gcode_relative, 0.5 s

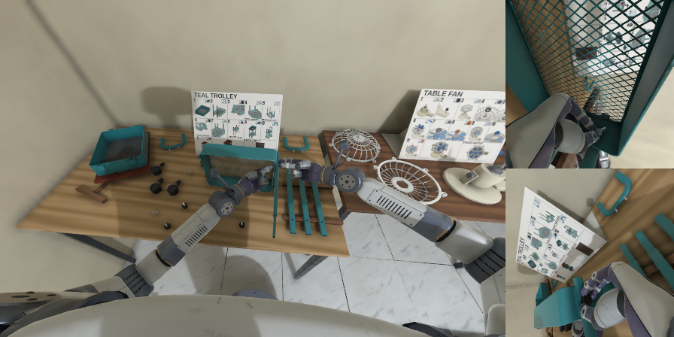R 554 -70 159, 5 100 0, 77 -4 -64, 13, tips 15 32 124, 25 58 125, 7 62 125, -10 43 56, -22 42 51. L 547 -27 145, 33 -84 43, -76 3 65, 0, tips 16 -39 124, 17 -51 124, 6 -45 63, -10 -43 55, -22 -42 50. Base. Head 5 49. Camera 127 6 619, 65 5 -76, 8 -100 0

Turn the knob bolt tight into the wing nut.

T1 G91 G1 X1.1 Y0.2 Z0.6 A0.0 B-0.2 C-0.2 S0.0
T2 G91 G1 X-2.9 Y0.4 Z2.4 A0.1 B4.2 C-0.3 S0.2
T2 M100 (thumb) -3.4 18.4 12.2
T2 M100 (index) -3.5 -16.0 11.1
T2 M100 (middle) 0.0 -1.1 -1.1
